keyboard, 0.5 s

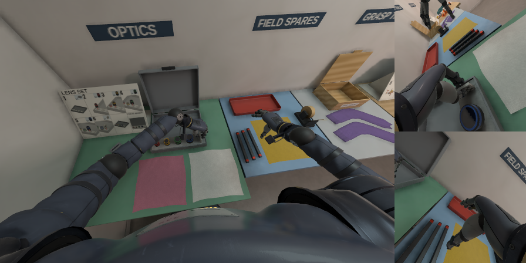R 311 546 392, -9 94 33, -24 -34 91, 96, tips 15 -12 123, 21 106 124, 4 106 125, -13 107 122, -28 104 102. L 19 648 391, 5 100 2, -98 6 -19, 4, tips 15 -36 125, 24 -55 126, 6 -56 126, -10 -42 59, -22 -40 54. Base. Head -9 57. Camera 1509, 0 84 55, 100 0 0

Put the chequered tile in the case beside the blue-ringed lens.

R> a2 s1 L> a1 f1 w1 x4 thumb -2 6 2 index 1 -4 2 middle 0 -3 2
